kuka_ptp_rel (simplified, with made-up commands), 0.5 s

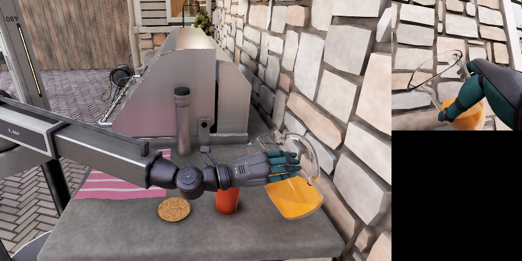R joints -20 84 279 119 -31 -81, 894 444 194, 33 88 -35, 69 3 72, 93, tips 17 -15 121, 20 100 120, 2 99 123, -13 98 121, -28 94 102. Torso joints 672. Camera 1094 -80 564, -60 65 -46, 74 68 -1

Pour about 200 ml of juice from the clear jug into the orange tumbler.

PTP_REL {A1 2.54, A2 -2.77, A3 6.9, A4 11.00, A5 -10.59, A6 -18.02}
GRIP(84.8)
SET_thumb({thumb_x -3.3, thumb_y -1.3, thumb_z -0.1})
SET_middle({middle_x 0.4, middle_y -1.0, middle_z 0.3})
SET_ring({ring_x 1.0, ring_y -0.6, ring_z 0.1})
